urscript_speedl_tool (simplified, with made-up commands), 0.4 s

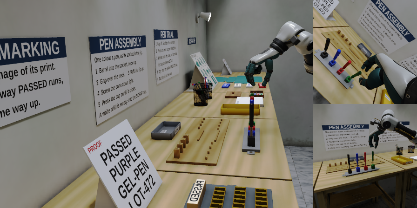R 389 190 1262, -10 99 2, -99 -10 4, 26, tips 15 26 124, 24 68 125, 6 67 125, -10 40 66, -21 40 58. Base. Camera 394, -1 20 98, 100 5 0

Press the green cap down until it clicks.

speedl(in_tool([0.006, -0.034, -0.031, -0.07, 0.06, -0.24]), a=5)
rq_move(185)
set_thumb([0.000, 0.000, 0.000])
set_index([0.000, 0.000, 0.000])
set_middle([0.000, 0.000, 0.000])
set_ring([0.000, 0.000, 0.000])
set_little([0.001, -0.003, 0.003])
set_base([0.000, 0.000, 0.000])
